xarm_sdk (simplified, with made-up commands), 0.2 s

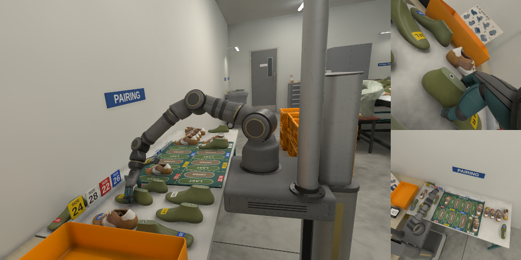R 551 101 18, 0 0 -100, 6 100 0, 41, tips 13 11 105, 17 64 105, 3 64 105. Base. Camera 86 724 464, 27 -93 -24, -96 -26 -9
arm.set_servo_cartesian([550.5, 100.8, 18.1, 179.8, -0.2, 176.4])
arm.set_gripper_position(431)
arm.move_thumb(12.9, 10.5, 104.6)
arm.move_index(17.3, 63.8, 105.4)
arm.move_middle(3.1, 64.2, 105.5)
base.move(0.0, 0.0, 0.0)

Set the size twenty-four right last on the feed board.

arm.set_servo_cartesian([550.8, 100.2, 38.6, 179.8, -0.2, 176.4])
arm.set_gripper_position(276)
arm.move_thumb(14.8, 36.3, 98.5)
arm.move_index(16.8, 46.8, 101.4)
arm.move_middle(3.2, 53.3, 102.3)
base.move(0.0, 0.1, 0.0)
